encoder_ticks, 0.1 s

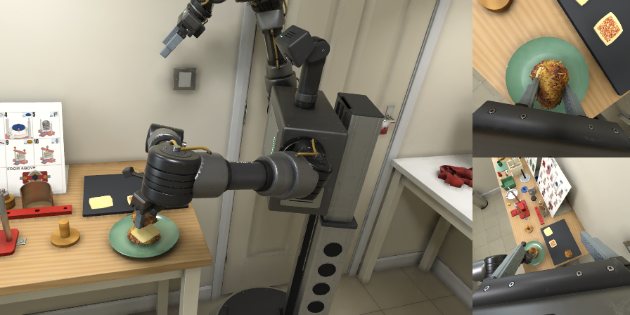R joints 163 1 -105 84 -77 36 169, 466 -9 514, 62 4 -78, 10 -99 3, 110. L joints 107 36 -105 125 -70 -4 -36, 481 197 65, 20 -14 -97, -56 -83 0, 45. Torso joints 677. Base. Camera 302 1105 778, -6 -88 -47, -99 0 11
3900,2057,855,3006,1174,2458,3966,110,3261,2463,851,3472,1255,2006,1640,45,677,0,0,2048

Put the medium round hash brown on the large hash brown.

3900,2057,855,3006,1174,2458,3966,110,3260,2468,850,3474,1256,2005,1636,45,677,0,0,2048
